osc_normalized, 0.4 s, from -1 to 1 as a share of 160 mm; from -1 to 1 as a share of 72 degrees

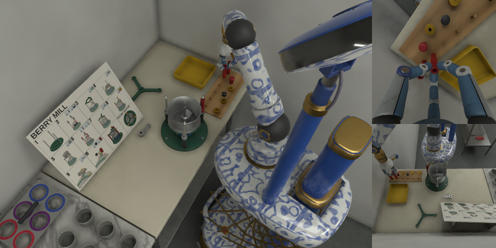R 445 -255 102, 1 0 -100, 89 45 1, 11, tips 0 -13 146, 13 7 146, -11 6 146. Base. Camera -151 711 1222, 38 -44 -82, -75 -66 1

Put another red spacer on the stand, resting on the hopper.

[-0.070, 0.252, 0.353, 0.003, 0.001, 0.078, 0.99, 0.000, 0.000, 0.000, 0.000, 0.000, 0.000, 0.000, 0.000, 0.000, 0.000, 0.000, 0.000]
